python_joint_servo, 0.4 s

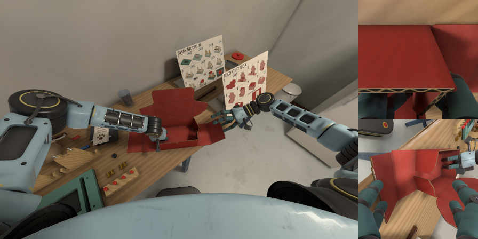R joints 39 68 -59 89 125 -65 -93, 435 -250 115, -2 76 -65, 0 65 76, 104, tips 19 -61 131, 19 60 131, -19 60 131, -19 -60 131. L joints 85 23 -125 102 58 -56 7, 429 76 21, 26 1 -97, -2 100 1, 0, tips 18 5 129, 19 -9 128, -19 -6 128, -19 9 130. Torso joints 813. Base. Head -5 56. Camera 118 -10 651, 56 -5 -83, -9 -100 0
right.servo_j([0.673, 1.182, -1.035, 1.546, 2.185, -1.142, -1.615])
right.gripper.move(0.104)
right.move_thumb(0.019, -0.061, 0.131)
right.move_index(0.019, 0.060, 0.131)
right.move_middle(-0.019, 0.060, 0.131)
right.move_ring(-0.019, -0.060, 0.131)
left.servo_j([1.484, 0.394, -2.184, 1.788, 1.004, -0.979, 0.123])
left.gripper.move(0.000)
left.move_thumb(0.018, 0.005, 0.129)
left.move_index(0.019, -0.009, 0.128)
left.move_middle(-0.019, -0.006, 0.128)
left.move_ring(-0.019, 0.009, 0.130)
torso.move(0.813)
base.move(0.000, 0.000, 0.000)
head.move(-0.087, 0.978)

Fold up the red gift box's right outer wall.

right.servo_j([0.732, 1.181, -1.062, 1.682, 2.033, -1.084, -1.422])
right.gripper.move(0.092)
right.move_thumb(0.017, -0.048, 0.134)
left.servo_j([1.460, 0.382, -2.192, 1.761, 0.982, -0.962, 0.134])
left.move_thumb(0.019, -0.003, 0.126)
left.move_index(0.019, 0.003, 0.123)
left.move_middle(-0.019, 0.004, 0.124)
left.move_ring(-0.019, -0.004, 0.124)
torso.move(0.811)
